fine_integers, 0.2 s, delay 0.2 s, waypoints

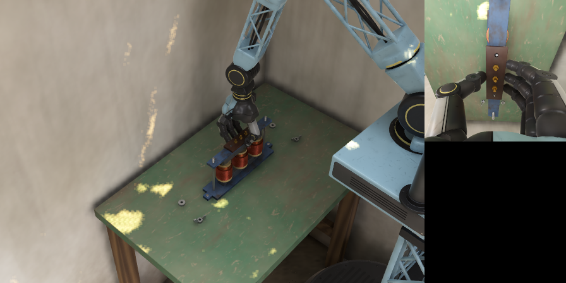R 571 154 970, 0 0 -100, 100 7 0, 36, tips 0 -30 175, 30 29 177, 0 29 177, -30 29 177. Camera -345 1143 2269, 52 -49 -70, -69 -72 -1
57118,15362,97037,-21439,-22938,54,3627,0,-3042,17463,3034,2910,17709,0,2915,17720,-3034,2914,17749

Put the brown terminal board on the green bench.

57056,15312,97274,-21462,-22918,50,2050,0,-1978,17274,3034,2234,17624,0,2223,17624,-3034,2134,17663
